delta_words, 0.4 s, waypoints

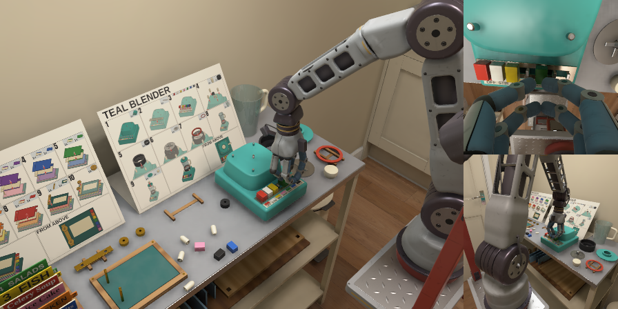R 179 828 920, 11 99 -9, 66 0 75, 6, tips 18 -13 143, 18 9 142, -18 7 142, -18 -7 142. Base. Camera 924, 2 63 77, 100 -2 0

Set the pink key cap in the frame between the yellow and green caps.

R up 4 tipaway 0 open 22t500491504i500513505m500515505r500485505 B500500500
